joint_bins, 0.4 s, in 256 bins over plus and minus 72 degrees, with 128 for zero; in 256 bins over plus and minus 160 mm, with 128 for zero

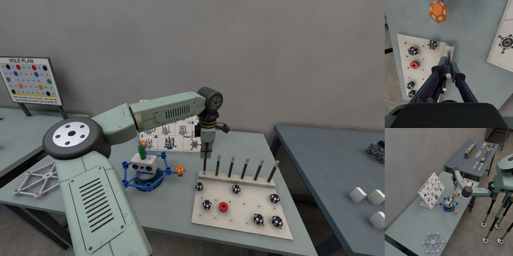R joints -32 111 83 104 68 91 30, 660 -185 156, 0 0 -100, 97 -23 0, 9. Torso joints 620. Base. Camera 242 -22 581, 81 -21 -55, -25 -97 0

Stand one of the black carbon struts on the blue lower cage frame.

123 133 120 116 122 138 139 0 128 128 128 128
